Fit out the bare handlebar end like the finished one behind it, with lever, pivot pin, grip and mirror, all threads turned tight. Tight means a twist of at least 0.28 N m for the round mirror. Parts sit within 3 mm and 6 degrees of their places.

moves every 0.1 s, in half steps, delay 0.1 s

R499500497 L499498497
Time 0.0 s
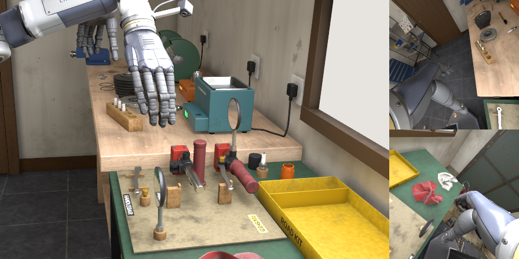C519 R484561457501600502539502408096t515488623i521606624m504606625r487607622l472604602e398535473 L442554558503600499560498420096t515512623i521394624m504394625r487393622l472396602e384491559

hold
Ri501500500r500489501l500498501
Ri502500500m501500500r500458494l502476507
Ri502500500m502500500r502437467l506446496
Rm502500500r503450448l507439468
Rl505462455
Rl501489465
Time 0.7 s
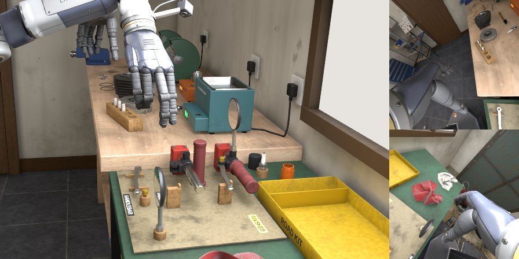C519 R484561457501600502539502408096t515488623i523606624m506606625r490540580l478541586e398535473 L442554558503600499560498420096t515512623i521394624m504394625r487393622l472396602e384491559

Rl500500486
Rr500501495l501500495
Rl501501497 Le504512502
Rr500500498l501500499 Le503528506
Rr500500499l500501499 Le502534508
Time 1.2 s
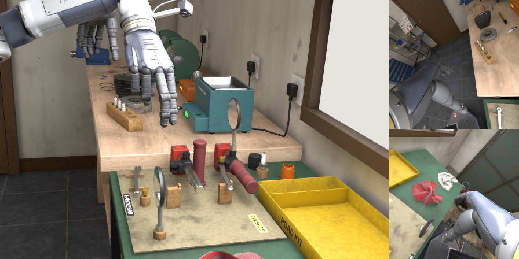C519 R484561457501600502539502408096t515488623i523606624m506606625r490540567l479538561e398535473 L442554558503600499560498420096t515512623i521394624m504394625r487393622l472396602e384494559

hold
hold
hold
L498498495 B501501500
B505510499
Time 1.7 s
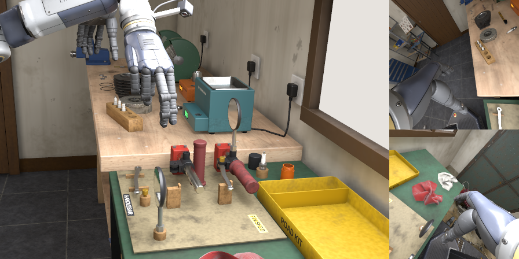C519 R484561457501600502539502408096t515488623i523606624m506606625r490540566l479539560e398535473 L442554558503600500560498420096t515512623i521394624m504394625r487393622l472396602e384496560

R499498497 B511523497
B517535495
B520540494
B519538495
B514529496
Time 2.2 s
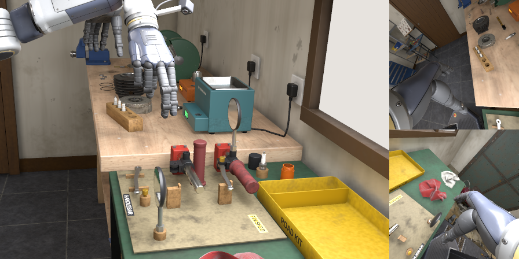C519 R484561477501600502538501407096t515488623i523606624m506606625r490540566l479539560e399535492 L443554578503600499559497419096t515512623i521394624m504394625r487393622l472396602e385496579

B507515498
hold
hold
hold
hold
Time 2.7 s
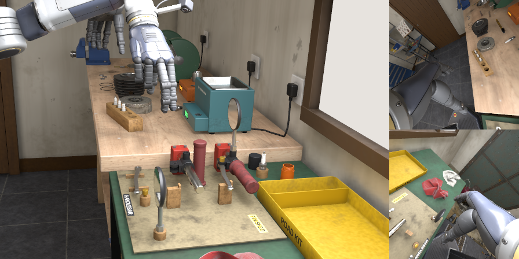C519 R483560476501600503537502407096t515488623i523606624m506606625r490540566l479539560e398535496 L444553578503600500558498419096t515512623i521394624m504394625r487393622l472396602e386496583

hold
hold
hold
hold
hold
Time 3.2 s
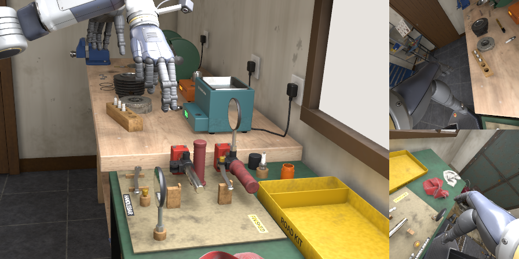C519 R483560479501600502537502407096t515488623i523606624m506606625r490540566l479539560e398535496 L443554581503600499559498419096t515512623i521394624m504394625r487393622l472396602e385496583

R496502500500498500500t500502501i500497501m500498500 L505498491504506497500
R495506511500494500500t500510501i500487501m500490500 L510504494504514496500e502488496
R495506515500492500500t500511501i500486501m500488500 L514508494507522495500e499488497
R494506512500494500500t500513501i501489500m500488500 L518508491509528491500e498492499
R493508510500494500500t500512500i501490500m500488500 L518510487511532492500
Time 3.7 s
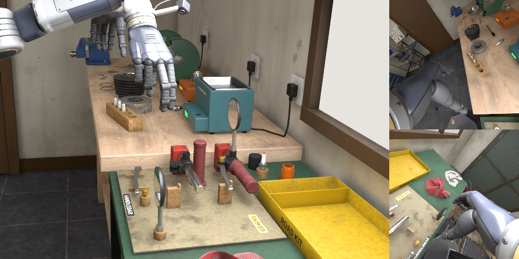C519 R482562482501600502542502409078t515500624i523591626m506594625r490540566l479539560e396536496 L447555579508600504545500411096t515512623i521394624m504394625r487393622l472396602e385494583

R492510512500492500500t500512500i500489500m500488500 L518512487512532490500
R491512513500490500500t500511500i500489500m500488500 L518516487512532490500
R491514518500488500500t500511500i500490500m500488500 L517518488512534490500
R492514521500488500500t500508500i500495500m500495500 L516520490512534490500
R492514521500488500500t500502500i500497500m500496500 L514520489512532490500e491502504
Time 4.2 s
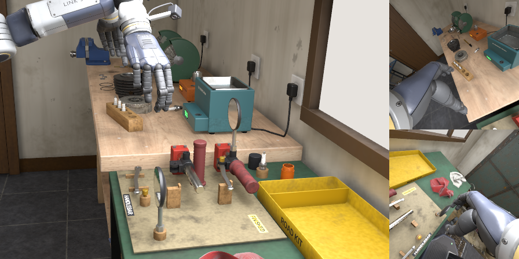C519 R480566487501600502550501414044t515517625i524576626m506576625r490540566l479539560e392539495 L453560577519598510514508401096t515512623i521394624m504394625r487393622l472396602e383495584

R490516520500488500500t500498500m500499500 L514518489510532489500e488500505
R490518520501486498500t500503499i500496499m500496499r500500499l500500499 L514518489510532489500e488502505
R490518520501486498500t500503500i500499500m500499500 L514522489512532490500
R490520520500486500500t500505500i500498500m500498500 L513522491512534490500
R491520522502488501500t499500500i500502500m500501500 L513522491512534490500
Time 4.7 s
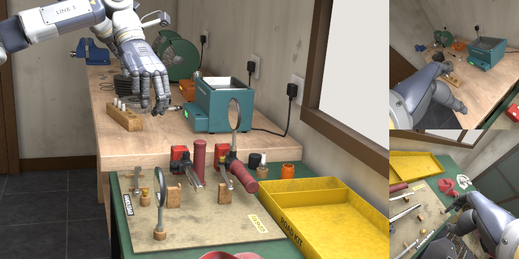C519 R478571493501600502561501421039t515520624i524573625m506574625r490540566l479539559e388542493 L458566575532594512484518403096t515512623i521394624m504394625r487393622l472396602e379496586

R491520522500488500500t500499500r500500501l500500501 L513522491512532490500
R492520521500486500500e488504496 L513522493510532489500e485510508
R491520518500486500500 L513522493510532489500
R490518520500486500500 L511522492512532490500
R490520520500486500500 L511522492512534490500
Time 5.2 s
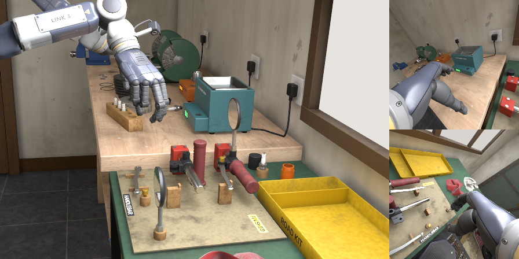C519 R476577500500600501571501429041t515519624i524575625m506575625r490540566l479539560e384544491 L462573574544589510457531415096t515512623i521394624m504394625r487393622l472396602e374500589

R492522521500486500500 L513522493512534490500e483518507
R493522519500488500500 L513522493512532490500
R493520519500488500500 L513524493510532489500
R493522519500486500500 L512524495510532489500
R491522518500486500500 L510524494512534490500e466546510
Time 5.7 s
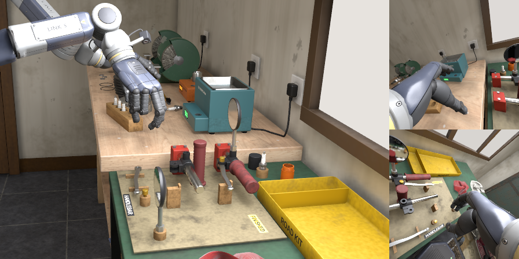C519 R474583506500600501579500439041t515519624i524575625m506575625r490540566l479539560e382548488 L466580572554584503436544437096t515512623i521394624m504394625r487393622l472396602e368507591

R490522520503486499500e497506496 L510524494512534490500e455560509
R493522519503486499500 L510522494512532490500e448574505
R494522517500488500500 L512522495512532490500e451572500
R491522518500488500500 L512522495510534489500e456570494
R491520518500486500500 L510524494510532489500e448592483
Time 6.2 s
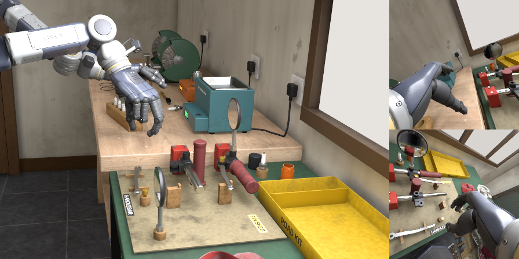C519 R472589512500600501586501450041t515519624i524575625m506575625r490540566l479539560e380550486 L470587571561579493424555465096t515512623i521394624m504394625r487393622l472396602e355525592

R494518512500488500500 L507520495509526491500e445604472
R495512509500492500500 L504512496507520495500e451606459
R496510507500494500500 L504508496504516496500e456620440
R497510505501494498500 L504508496505514494500e466644404
R495514509501492498500 L505516498507518495500e490646378
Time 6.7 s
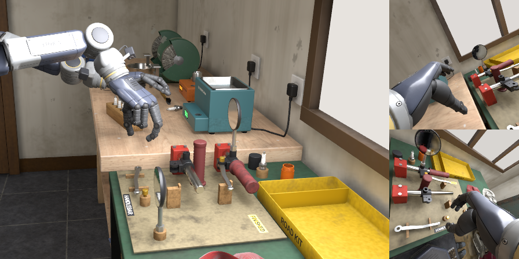C519 R471594516500600501590500457041t515519624i524575625m506575625r490540566l479539560e379552485 L472591570563576486423561484096t515512623i521394624m504394625r487393622l472396602e343557577

R494518512500490500500 L504522497510526494500
R495522515500488500500 L505526494511532492500
R494524517500486500500 L507526495510534489500
R493524519500486500500 L507526495511534488500
R493524519500488500500 L506524496513534488500
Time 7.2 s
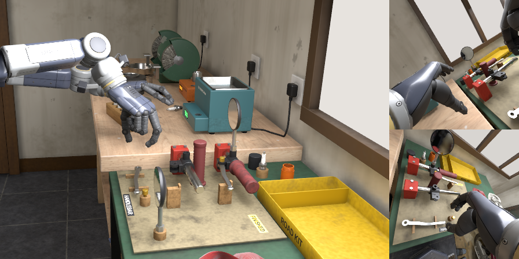C519 R469600521500600501595500468041t515519624i524575625m506575625r490540566l479539560e379555483 L474599569564573475427568512096t515512623i521394624m504394625r487393622l472396602e351572562

R492524516500488500500 L506522496512532490500
R493524514502486501500 L504520497511528492500
R495524515502486501500 L502516496508522493500
R495524513500486500500 L501510498504516496500
R494524512500488500500 L499506497503508499500
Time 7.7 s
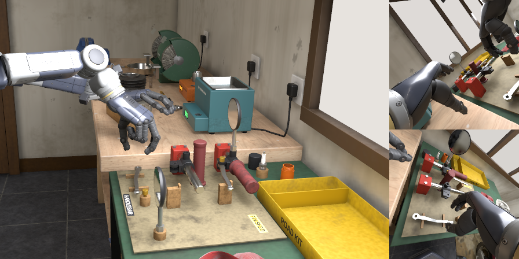C519 R468607526500600501598500481041t515519624i524575625m506575625r490540566l479539560e380558481 L475605569562571465438571534096t515512623i521394624m504394625r487393622l472396602e362568566

R494522512500488500500
R495520511501488498500
R495520511501490498500e503504499
R495520511500490500500e504500502
R495518509500490500500
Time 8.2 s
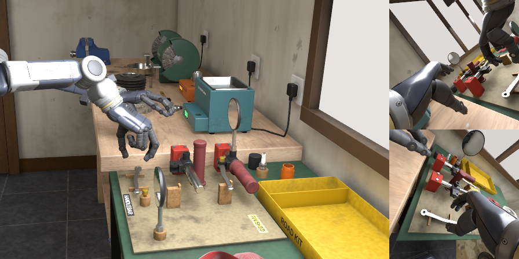C519 R466614530500600500600500492041t515519624i524575625m506575625r490540566l479539560e380559480 L475605569561571465438571535096t515512623i521394624m504394625r487393622l472396602e363568566

R497516505500492500500
R498510504500494500500
R499508502500496500500
R497506501502496501500
R497504501
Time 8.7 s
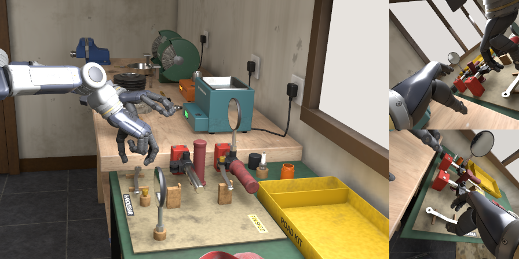C519 R466617532500600500600500497041t515519624i524575625m506575625r490540566l479539560e381560479 L475605569561571465438571535096t515512623i521394624m504394625r487393622l472396602e363568566

R498504499500498500500
R500502500
hold
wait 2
R497500496
hold
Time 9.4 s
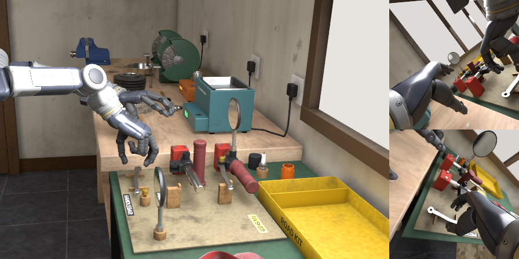C519 R466618533500600500600500498041t515519624i524575625m506575625r490540566l479539560e381560479 L475605569561571465438571535096t515512623i521394624m504394625r487393622l472396602e363568566

hold
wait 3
R500498496 L498496495
hold
R497498496
hold
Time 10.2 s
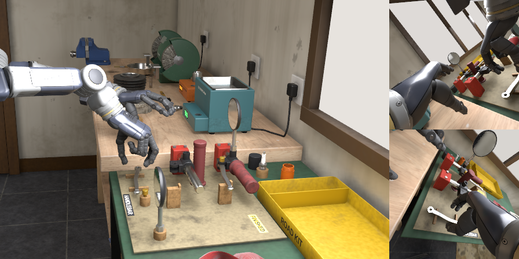C519 R466618532500600500600500498041t515519624i524575625m506575625r490540566l479539560e381561479 L475605569561571465438571535096t515512623i521394624m504394625r487393622l472396602e363568566

R499498497
R499502497t500505500i500495500m500496500
R499514497
R502528496t500505500m500496500
R502538496501498498500t500504500i500496500m500496500
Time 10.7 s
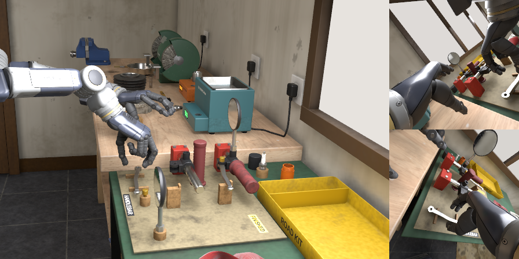C519 R466620532500600500600500498033t515523624i524571625m506571625r490540566l479539560e382562478 L475605569561571465438571535096t515512623i521394624m504394625r487393622l472396602e363568566

R500542496t500504500i500496500m500496500
R500534496500500500500t500504500i500496500m500496500
R499520497t500504500i500495500m500496500
R499510497t500504500i500496500m500496500
Rt499504500i500495500m500496500
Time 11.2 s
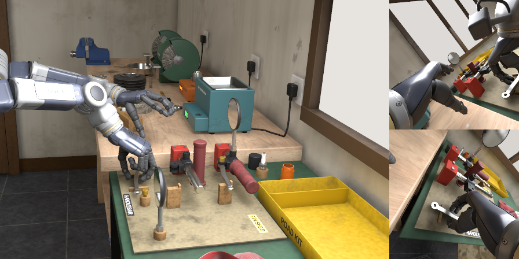C519 R466629532500600500600500499021t516529624i524564625m506565625r490540566l479539560e384564476 L475605569561571465438571535096t515512623i521394624m504394625r487393622l472396602e363568566

Rt499504500i500495500m500496500
Rt500504500i500495500m500496500
Rt500505500i500495500m500496500
Rt500505500i500495500m500496500
Rt500500499i500499500m500496500
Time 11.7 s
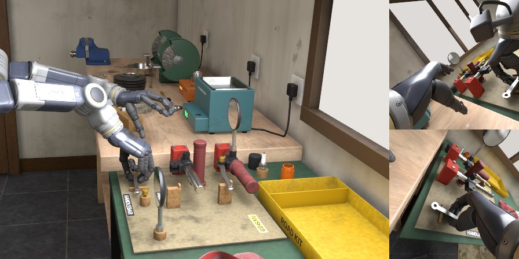C519 R466629532500600500600500499009t515534625i524558626m506559625r490540566l479539560e384564476 L475605569561571465438571535096t515512623i521394624m504394625r487393622l472396602e363568566

R499496497t500502499i499498499m501500500
R501486494497500501500t501507498i499497499m500499499r500500499l500500499
R505472489493500501500t501512497i499495498m500498498r500500497l501500497e497486514
R516456477487500500500t501513496i499494498m499495497e503480521
R528448463479502501500i499493498r500500497l501501497
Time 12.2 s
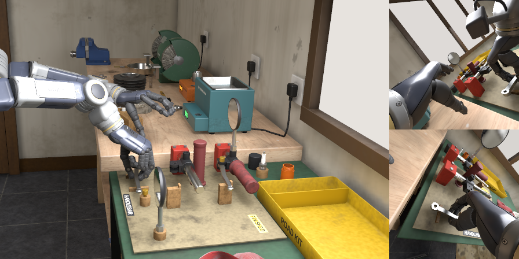C519 R467625530500600496600500499007t515536624i524557626m506559625r490540565l479539558e384562478 L475605569561571465438571535096t515512623i521394624m504394625r487393622l472396602e362569566

R542452447474504503500r500500497l501500497
R554460438470502503500t502511497r500500497l501500498 L499498497
R560468434469502504500r500500497l500500498
R562476440471502503500e552484522
R556486452477502502500m500495498r500500497l500500498e552484517
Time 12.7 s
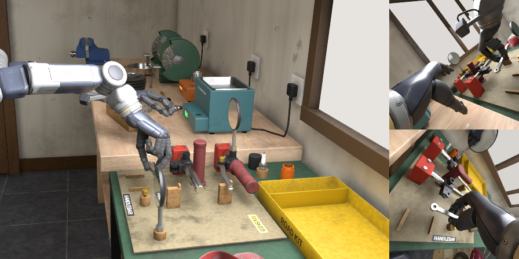C519 R481614514496595470600503496006t515536624i524556626m506558625r491540560l479539554e394558484 L475605569561571465438571535096t515512623i521394624m504394625r487393622l472396602e362569566

R546492467482502500500
R530494481489500499500r500501498l500501498
R515498492496500500500
hold
R501498498r499501499l500501499
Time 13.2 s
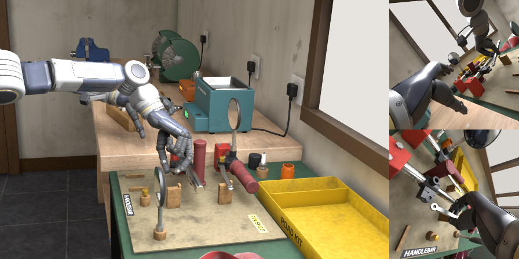C519 R490612508495591458600503495006t515536624i524556626m506558625r491541557l479540552e401556485 L475605569561571465438571535096t515512623i521394624m504394625r487393622l472396602e362568566

hold
hold
Rr500501499l500501500
R499500502501502498500
R500500504501504498500
R500500504501504498500
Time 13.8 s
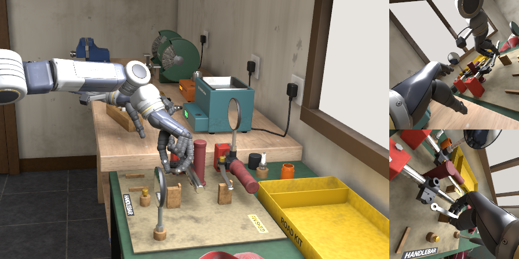C519 R491613509495591459600502493006t515536624i524556626m506558625r490542556l478542551e402555486 L475605569561571465438571535096t515512623i521394624m504394625r487393622l472396602e362568566

R500498504
R499496502
R498494499502500501500
R498498495510500498500
R497504492520500497500
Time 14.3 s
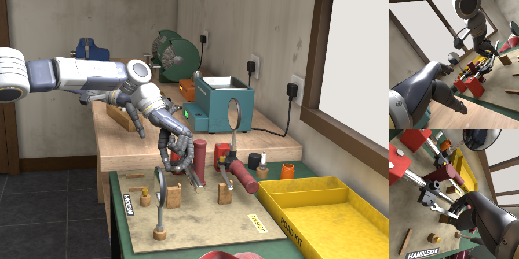C519 R491612510496592462600501492006t515536624i524557626m506558625r490542556l478542551e402555486 L475605569561571465438571535096t515512623i521394624m504394625r487393622l472396602e362568566

R496510489528500494500
R497512487533500492500
R496514489535500493500
R497514492532500494500e472516484
R500514496528500494500
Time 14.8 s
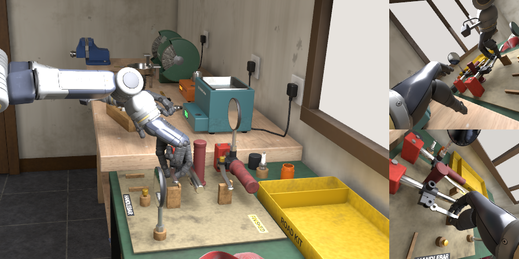C519 R490616509502600491600498492006t515536624i524557626m506558625r490542556l478542551e392561480 L475605569561571465438571535096t515512623i521394624m504394625r487393622l472396602e362568566

R501510498522500496500
R499506497513500497500
R498500499505500498500
hold
hold
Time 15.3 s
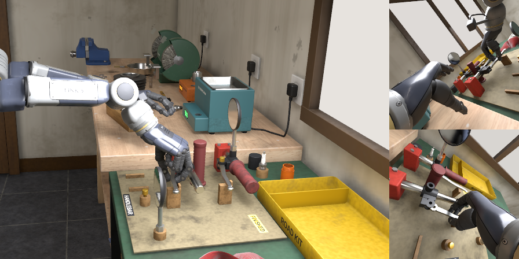C519 R491618510504600502600496492006t515536624i524557626m506558625r490542556l478542551e390563478 L475605569561571465438571535096t515512623i521394624m504394625r487393622l472396602e362568566

R500500500
R501500503503502499500i498493497r500501500
R501500507504502500500
R500502509506500501500
R500502509506500501500
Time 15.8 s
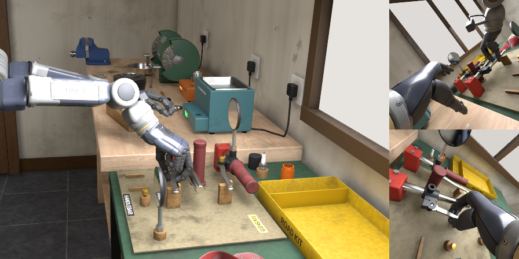C519 R491619512504600504600496491006t515536624i524556625m506558624r490543556l478542551e391563479 L475605569561571465438571535096t515512623i521394624m504394625r487393622l472396602e362568566

R501500507504500500500
R500498504
hold
hold
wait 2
R502500501t501506499i499496499m500498500
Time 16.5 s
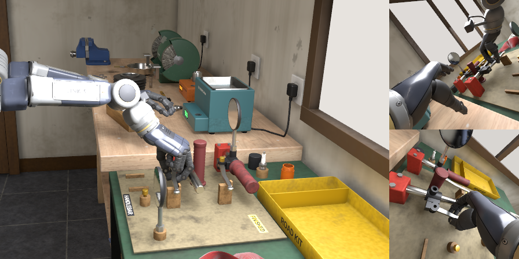C519 R491619513504600506600497491006t515536624i524556625m506558625r490543556l478542551e391563479 L475605569561571465438571535096t515512623i521394624m504394625r487393622l472396602e362568566

R504498502t501500500i500499500m500499500
R501486498502502501500t500499500i500502500m500502500
R496476496502506501500t501498500i500504500m500503500
R482470486499514502500t501497500i500505500m500504500
R465470476496522503500t501493499i500509500m500508500r500499502l500499501
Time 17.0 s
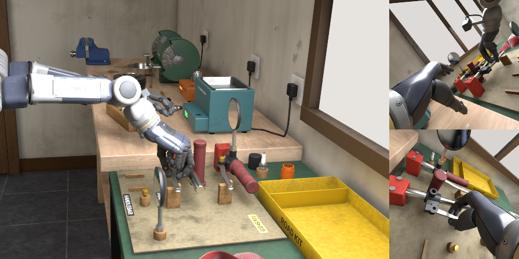C519 R491616513504600507599497488011t514533625i524559625m506560625r490543556l478542551e390562480 L475605569561571465438571535096t515512623i521394624m504394625r487393622l472396602e362568566

R451486464494528504500t500493499i500508500r500498504l501498505e465494498
R441506457494532504500r500499503l500499503e463498493
R446528461496532504500t500498500r500499506l501498503
R457542469496528504500l501498503
R474542480496518503500r500499505
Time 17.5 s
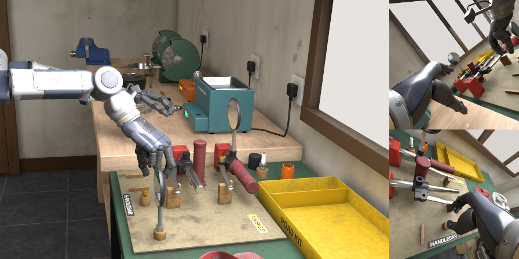C519 R477617504502600502592499461027t515526624i524568626m506567625r490541562l479539555e381563477 L474605569561571465438571535096t515512623i521394624m504394625r487393622l472396602e363568566

R488536489498508504500r500500502l500500502
R494524495499504502500r500500502
R497510496l500500501
R499502497l500500501
Rl500500501
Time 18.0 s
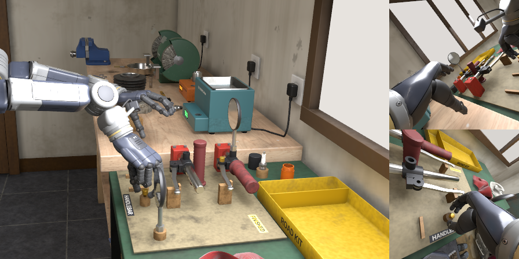C519 R475624502500600500589500455027t515526624i524568626m506567625r490540566l479538559e382564475 L475605569561571465438571535096t515512623i521394624m504394625r487393622l472396602e363568566

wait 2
Rt500504500i500494500m500496500
hold
Rt500504500i500494499m500496500
Rt500504500i500494499m500496500
Ri500495500m500496500
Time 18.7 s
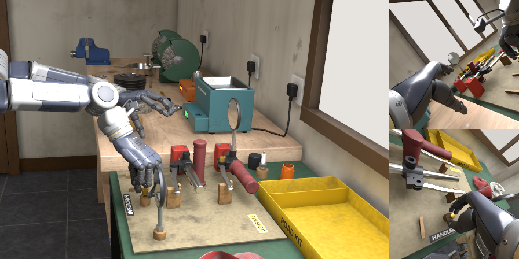C519 R475624502500600500589500455017t515530624i524561625m506563625r490540566l478539559e382564475 L475605569561571465438571535096t515512623i521394624m504394625r487393622l472396602e363568566

Rt500504500m500496500
Rt500504500i500496500m500496500
Rt500504500i500495500m500496500
Rt500499500i500499500m500496500
Rt500501500i500499500m501500500
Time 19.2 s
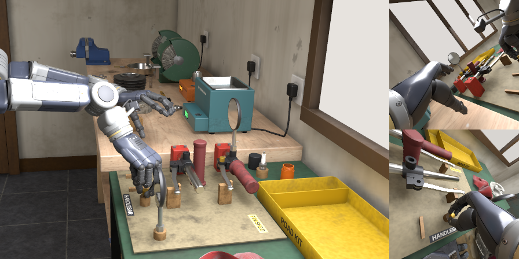C519 R475624502500600500589500455008t515534625i524555626m506557625r490540566l478539559e382564475 L475605569561571465438571535096t515512623i521394624m504394625r487393622l472396602e363568566

Rt501507498i499498499m500499499r500500499
Rt501512496i499496498m500498498r500500497l501501498
R499494497t501509497
R499484497i499495498m500496498r500500497l501501497
R502472501r500500497
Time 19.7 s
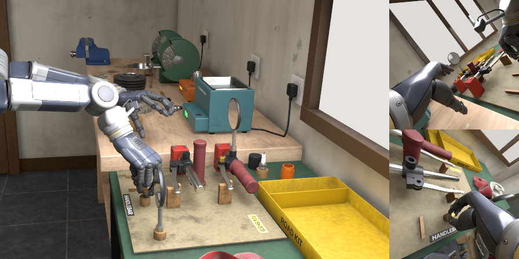C519 R475623502500600500589500455006t515536624i524556625m506558625r490540564l479540557e381564476 L475605569561571465438571535096t515512623i521394624m504394625r487393622l472396602e363568566

R504458506l500500498
R512450517r500500497l500500498
R520446531e523466539
R531450545r500500497l500501498e536460545
R538458557e553460542
